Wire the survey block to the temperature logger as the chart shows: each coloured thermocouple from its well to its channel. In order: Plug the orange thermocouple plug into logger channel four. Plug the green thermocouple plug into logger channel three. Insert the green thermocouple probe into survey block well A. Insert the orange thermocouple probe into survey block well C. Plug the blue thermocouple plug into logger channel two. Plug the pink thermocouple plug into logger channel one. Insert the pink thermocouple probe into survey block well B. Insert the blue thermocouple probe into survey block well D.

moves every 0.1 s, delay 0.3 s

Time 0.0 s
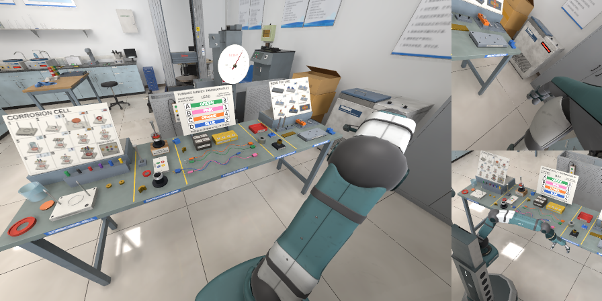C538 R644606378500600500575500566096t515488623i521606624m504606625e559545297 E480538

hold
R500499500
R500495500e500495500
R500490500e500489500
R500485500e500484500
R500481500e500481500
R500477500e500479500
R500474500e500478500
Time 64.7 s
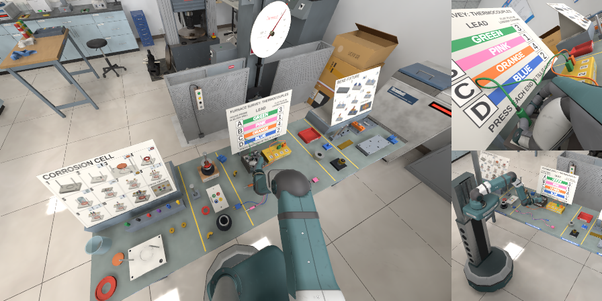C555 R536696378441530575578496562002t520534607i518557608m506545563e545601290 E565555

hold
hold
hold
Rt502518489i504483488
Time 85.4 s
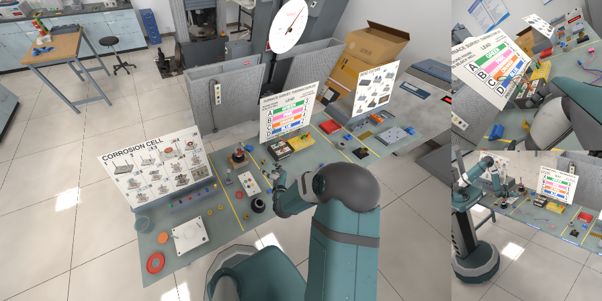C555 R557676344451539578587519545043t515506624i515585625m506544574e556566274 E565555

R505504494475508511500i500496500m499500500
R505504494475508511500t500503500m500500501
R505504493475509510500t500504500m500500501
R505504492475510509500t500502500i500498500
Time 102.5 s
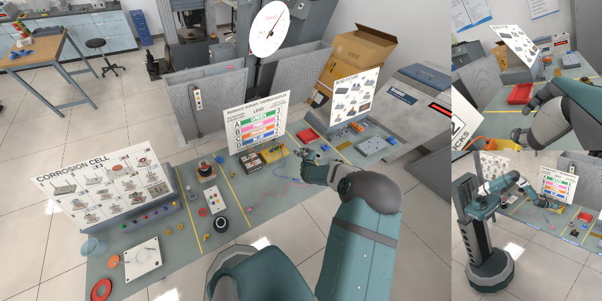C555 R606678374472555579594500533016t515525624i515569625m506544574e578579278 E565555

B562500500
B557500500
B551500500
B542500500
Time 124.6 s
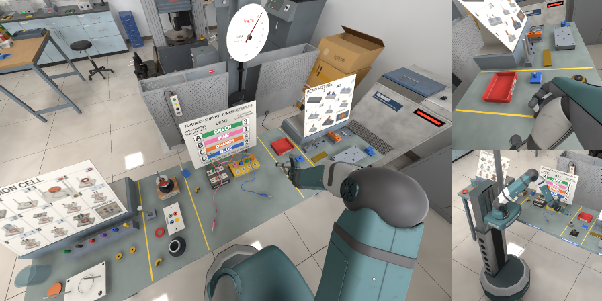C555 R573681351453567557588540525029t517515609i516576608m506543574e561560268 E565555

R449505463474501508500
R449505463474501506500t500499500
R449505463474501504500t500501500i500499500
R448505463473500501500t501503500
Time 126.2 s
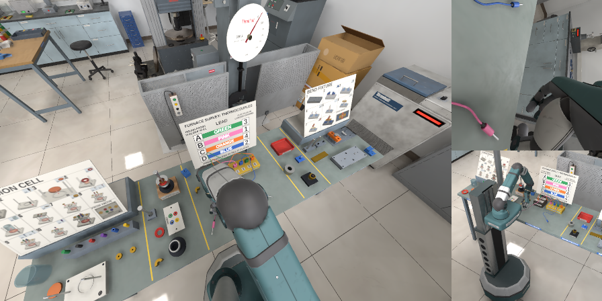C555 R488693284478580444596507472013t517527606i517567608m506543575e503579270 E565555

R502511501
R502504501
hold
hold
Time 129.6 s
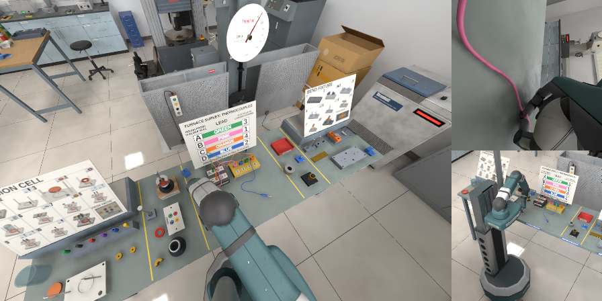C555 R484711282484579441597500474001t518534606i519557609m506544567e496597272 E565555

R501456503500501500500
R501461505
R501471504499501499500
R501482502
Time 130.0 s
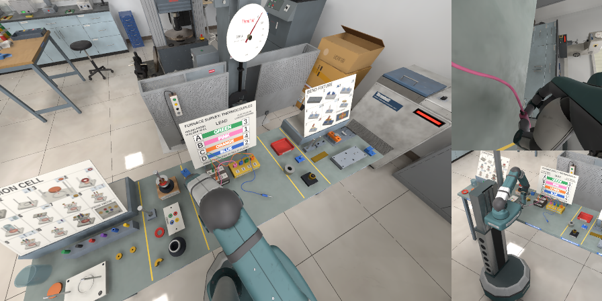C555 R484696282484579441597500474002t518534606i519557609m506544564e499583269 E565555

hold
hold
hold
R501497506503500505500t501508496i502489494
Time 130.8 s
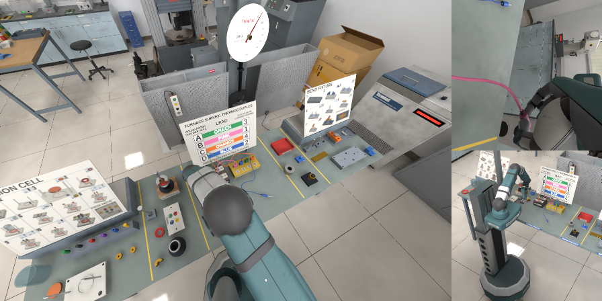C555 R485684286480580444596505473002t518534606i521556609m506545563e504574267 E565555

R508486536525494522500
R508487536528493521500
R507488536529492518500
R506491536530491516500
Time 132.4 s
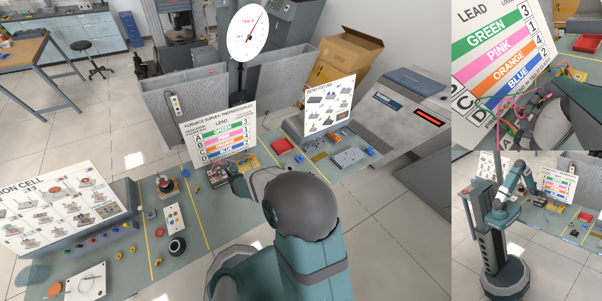C555 R494676347427556539559523578001t518534607i520555609m506545563e526564270 E565555

R496519508505499500500
R497512502
R499505500
Rt503512494i501489492
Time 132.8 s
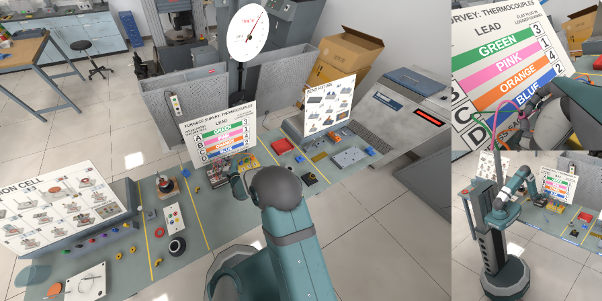C555 R493683357427547549556501583001t518534607i520555609m506545563e524578279 E565555

hold
R500500500
hold
hold
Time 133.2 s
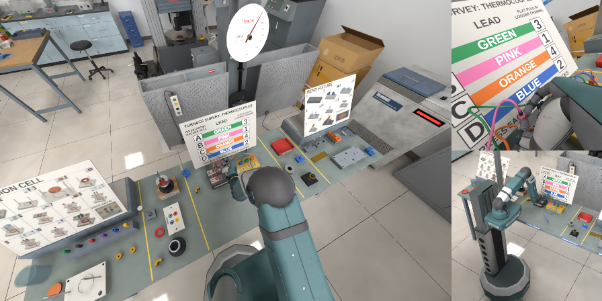C555 R492685357426546549556501583002t518533607i519556609m506545563e524580279 E565555

R502488499499499496500
R505477497497498493500
R515480490497500494500
R524490483498502496500
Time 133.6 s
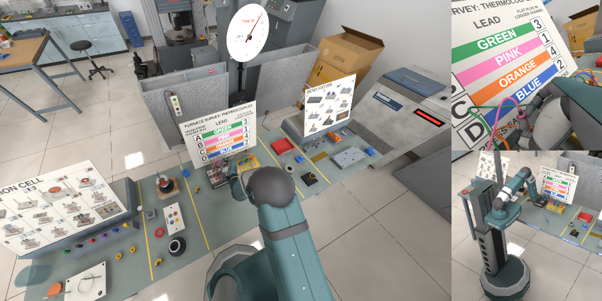C555 R493685357426547549556501583002t519533608i519555608m506545563e525577278 E565555

R524497484499503498500
R518500487500503500500
R510501493t501513493i502490494
hold
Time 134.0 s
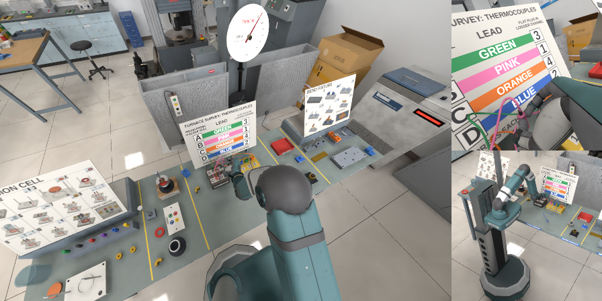C555 R500678352431554548557500582002t519533608i519555608m506545563e529569274 E565555

hold
hold
R494507503501499500500
R488514508502498500500
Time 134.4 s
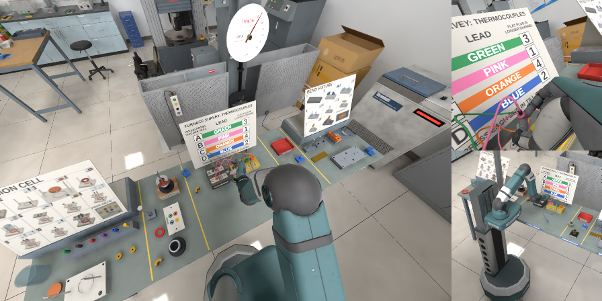C555 R504678349432554549558500581002t519533608i519555608m506545563e530568274 E565555

R484516512502497500500
R483513512502497500500
R484507511501497500500
R487502509
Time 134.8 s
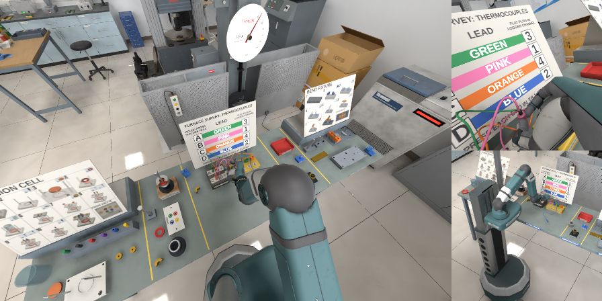C555 R500682352431553549557498582002t519533608i519555609m506545563e527574277 E565555

R492500505500499500500
hold
R500500500t500513492
hold
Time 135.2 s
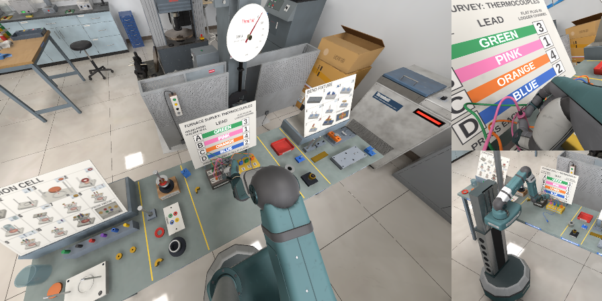C555 R494685356429553547554497584002t519533608i519555609m506545563e525578278 E565555

hold
R500503499
R500506499
R500507499
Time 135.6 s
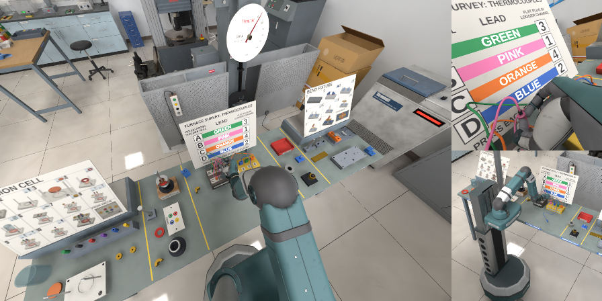C555 R494685356429553547554497584002t519533607i519556609m506545563e525578279 E565555

R501506499
R501504500
hold
hold
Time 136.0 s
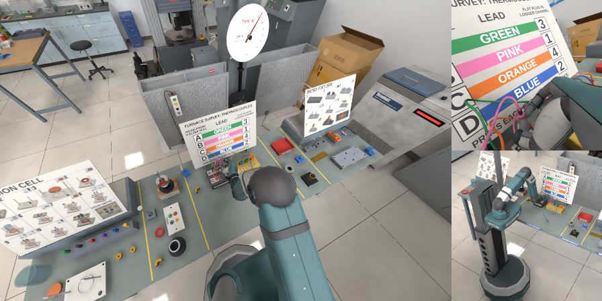C555 R494688356429553547554497584002t519533607i519556609m506545563e525580280 E565555

hold
R500505499t501517489i503484489
R500510499t501520487i504482487
R500511500t502521487i504481487
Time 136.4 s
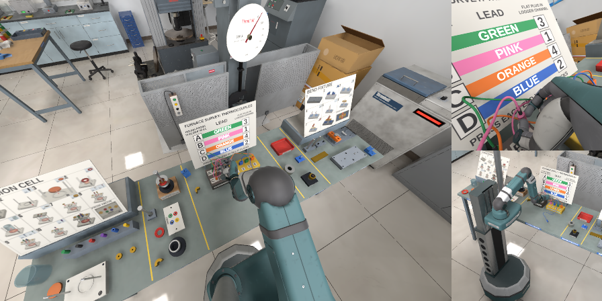C555 R494688356429553547554497584002t519534607i519556609m506545563e525581280 E565555

R500512500
R500512500i504480486
R500514499
R500513500
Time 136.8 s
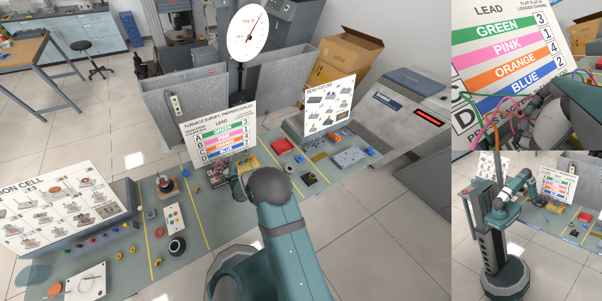C555 R494692356429552547554497584001t518534607i519556609m506545563e524584281 E565555

R500512499
hold
hold
R499508500
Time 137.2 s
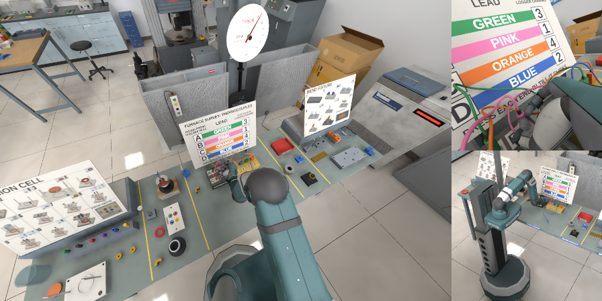C555 R494695357429552547554496584001t520534607i519556609m506545563e524587283 E565555

hold
R499507500
R499503500
R500499500
R500498500
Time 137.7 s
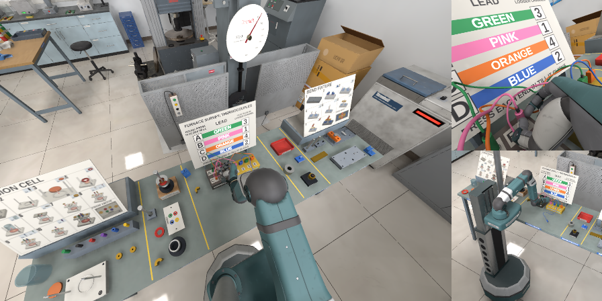C555 R494696357429552548554496584001t520534606i519556609m506545563e524588283 E565555

hold
hold
R500500500t500518489i504482486
Rt499508495i502493493m500499504
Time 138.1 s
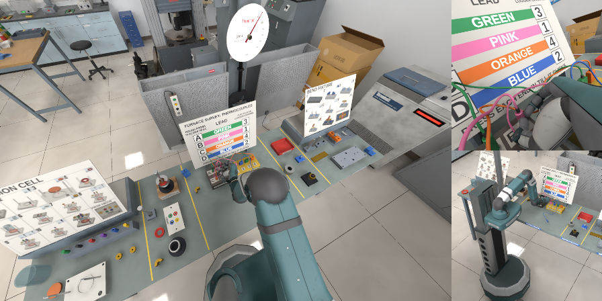C555 R494695356429553547554497584000t520535607i518556610m506545563e524586282 E565555

Rt498497499i500506497m500501507
Rt498492501i499510498m500499510
Rt498490503i498511500
R501499499t499494501i498506501
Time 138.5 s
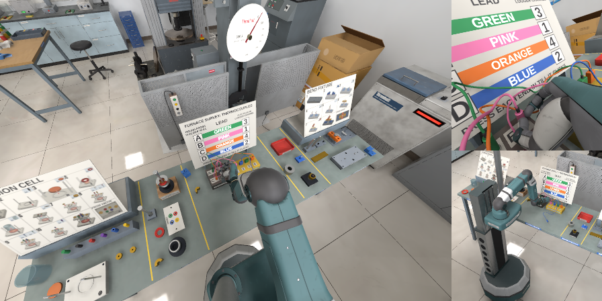C555 R494695356429553547554497584000t519535606i519557609m506544565e524587282 E565555

R506495496500501500500t500499499i500502500
R511490492500502500500
R516484488500502500500
R519480487500503500500
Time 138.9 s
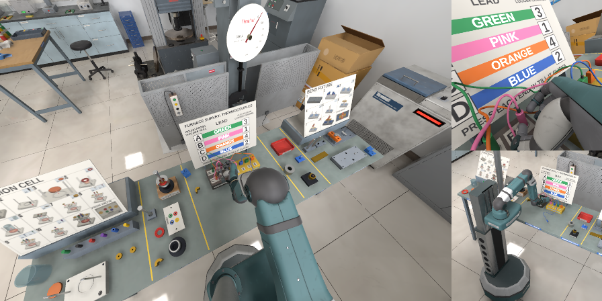C555 R495695356429553547554497584014t517527608i517567608m506543574e525586282 E565555

R522477485500504500500
R523475484500504500500
R523474484500504500500
R521476485500504500500
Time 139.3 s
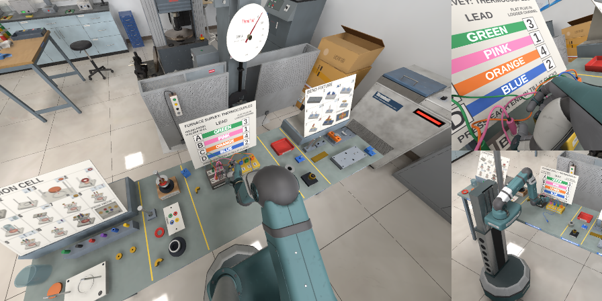C555 R502687351431553550557497582013t517528606i518567608m506543574e529576279 E565555

R517481489500503500500
R511487492500502500500
R505494496
hold
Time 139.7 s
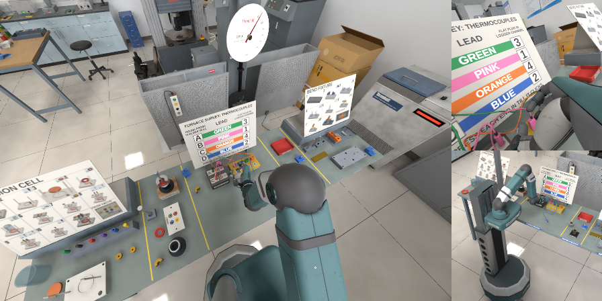C555 R512677344434553554562497579013t517528606i518567608m506543574e534566273 E565555

R500500500
hold
hold
B495500500
B485500500
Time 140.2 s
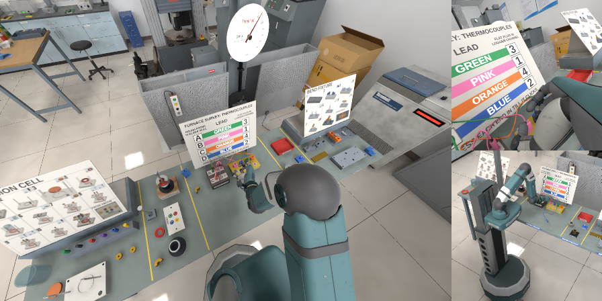C555 R514674343435553554563497578013t517528606i518567608m506543574e534564272 E565555

B474500500
B463500500
B454500500
B447500500
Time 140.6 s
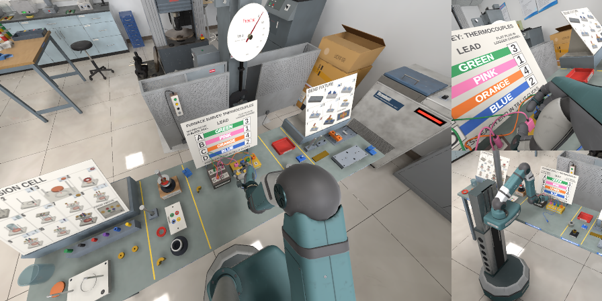C555 R513675343435553554563497578013t517528606i518567608m506543574e534564272 E565555

B441500500
B436500500
B434500500
B433500500
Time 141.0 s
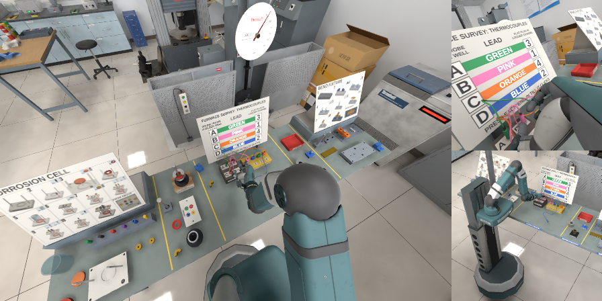C555 R514675343435553554563497578013t517528606i518567608m506543574e534564272 E565555

B434500500
B436500500
B441500500
B448500500
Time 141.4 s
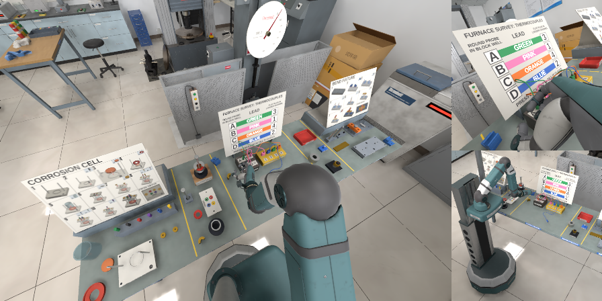C555 R514674343435553554563497578013t517528606i518567608m506543574e535564272 E565555

B456500500
B464500500
B474500500
B485500500
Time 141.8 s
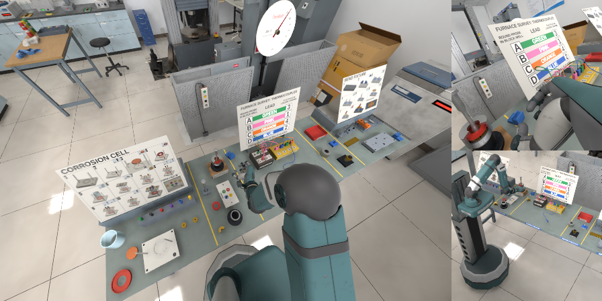C555 R514674343435553555563497578013t517528606i518567608m506543574e535564272 E565555

hold
hold
hold
hold
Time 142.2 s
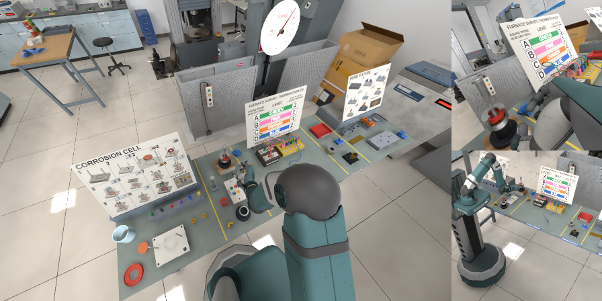C555 R514674343435553555563497578013t517528606i518567608m506543574e535564272 E565555

R510501501500500495500t500499500
R523502502499501490500
R536504504498501486500
R545505505497501482500
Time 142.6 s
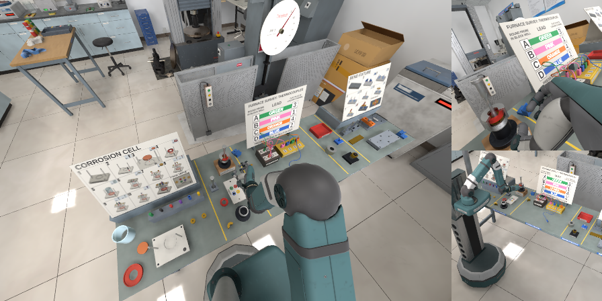C555 R516675343436555555563495578013t517527606i518567608m506543574e536564272 E565555

R553506506496500478500
R560507507495499476500
R563507508493499476500
R564507508492498477500
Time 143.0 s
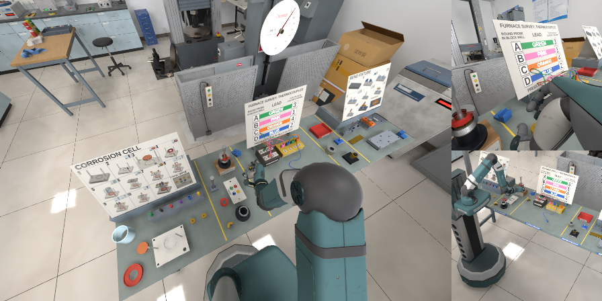C555 R534678345453571552560483578013t517527606i518567608m506543574e544562271 E565555

R564508508491497477500
R564508507490496477500
R565508507489495478500
R565508507489494479500
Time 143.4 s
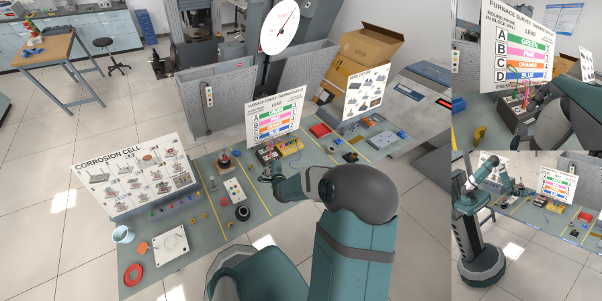C555 R562682348480589542549472582013t517527606i518567608m506543574e556562270 E565555

R565509508488493480500
R565509508487492481500
R564509507487491482500
R564509507487491483500
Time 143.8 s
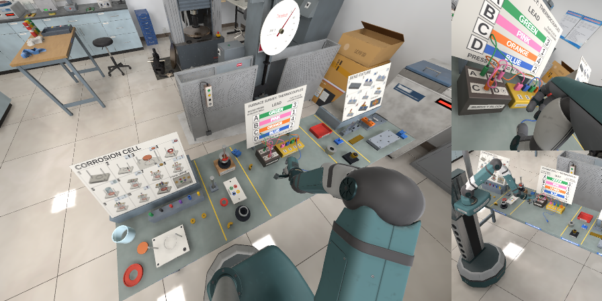C555 R590686351506597525533474591013t517527606i518567608m506543574e567565270 E565555

R564510507487490483500
R561511507487489485500
R552514506488490488500
R540517504491492491500
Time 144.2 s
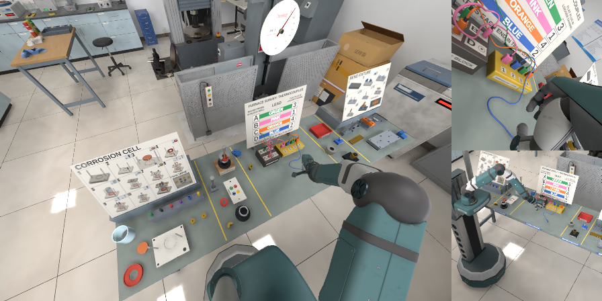C555 R618690354529595508514487598013t517527606i518567608m506543574e578574272 E565555

R522519501496495494500
R508518500
R501511500
R500504499
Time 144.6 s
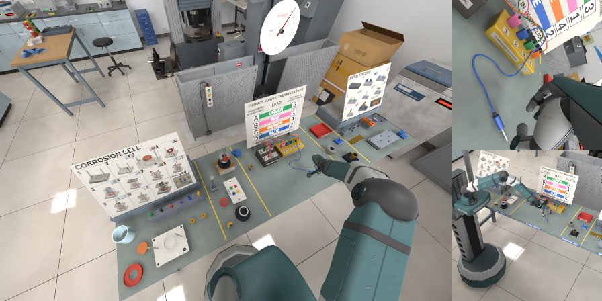C555 R635698356542591499502500600013t517527606i518567608m506543574e585585274 E565555

hold
hold
hold
hold
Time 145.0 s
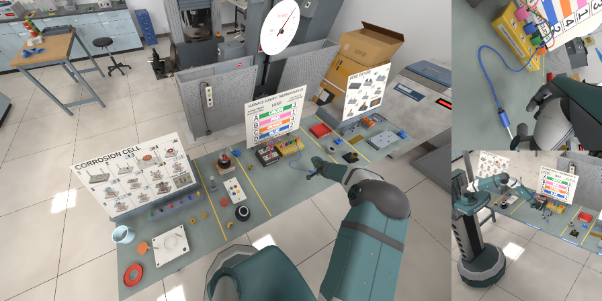C555 R636700356542591500502500600013t517527606i518567608m506543574e586587274 E565555

R500509501500501501500
R500518501500502502500
R500523501
R500523500500501501500
R500519500
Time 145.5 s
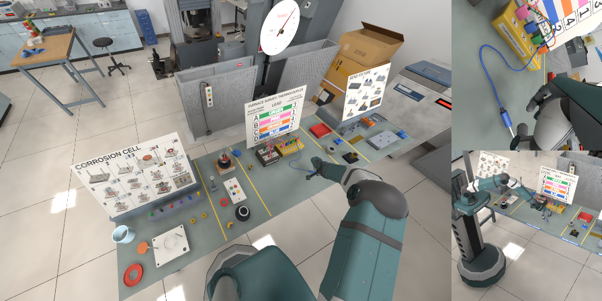C555 R635704356541591499503500600013t517527606i518567608m506543574e586591275 E565555

R500513500
R500507500
hold
hold
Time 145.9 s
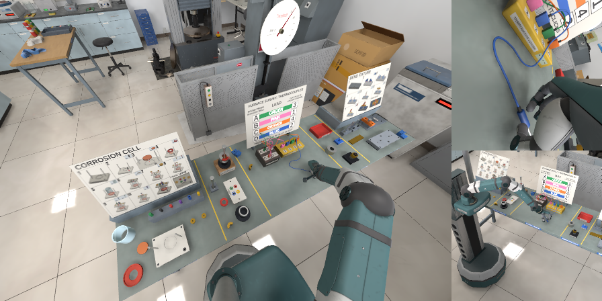C555 R636712356540592498504500600013t517527606i518567608m506543574e587597277 E565555

Rt500505500i500495500
hold
hold
Rt500502500i500495501
hold
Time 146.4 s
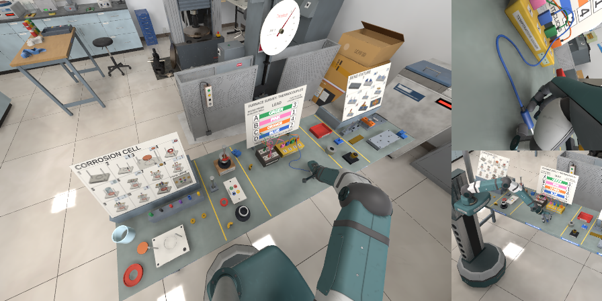C555 R636713356540592499504500600010t517529607i518564607m506543574e587598277 E565555

Rt500502500i500495500
Rt500503500i501495500
Rt500500499i500499500
Rt501501498i501497498m500500499
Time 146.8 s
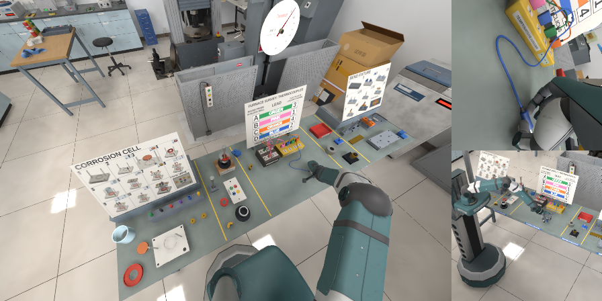C555 R636713356540592499504500600004t517532607i518559608m506543574e587598277 E565555

Rt501505497i501495497m500500497
Rt501507496i501493496
Rt500505498i500495498m500500497
Rt500504499i500496499m500500497
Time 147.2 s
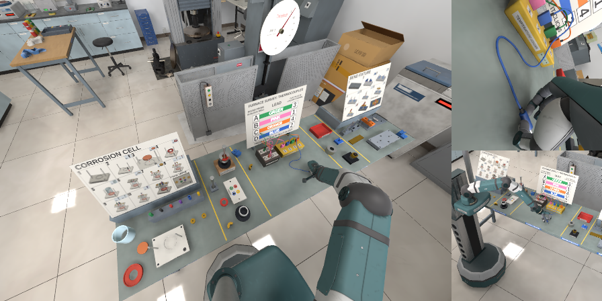C555 R635713356540592499504500600003t518533606i519557607m507543573e587598277 E565555

Rt500502499i500497499m500500497
Rm500500497
R500499500t500503498m500500497
R500492500m500500497
